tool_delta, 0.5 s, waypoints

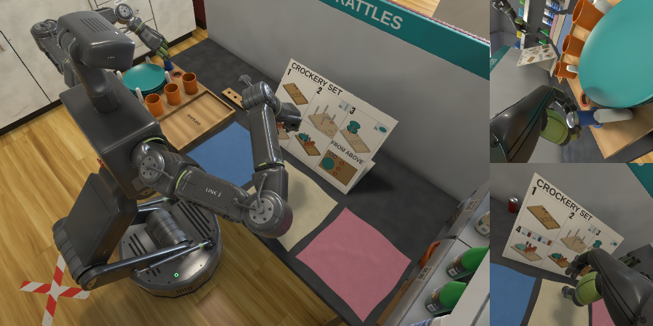R 114 733 635, 0 100 0, 87 0 49, 21, tips 15 29 124, 24 65 125, 7 65 125, -10 40 66, -21 39 59. L -359 857 1179, 38 87 31, -65 1 76, 29, tips 15 -25 124, 23 -68 125, 6 -69 125, -10 -42 58, -22 -41 53. Base. Camera 1753, 0 82 57, 100 0 0

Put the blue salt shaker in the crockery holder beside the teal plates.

R500500500500500500499t500500500i500500500m500501499r500500499l500500500 L503500507500500500485t500495499i500502499m500502499r500500500l501501501 B500500500
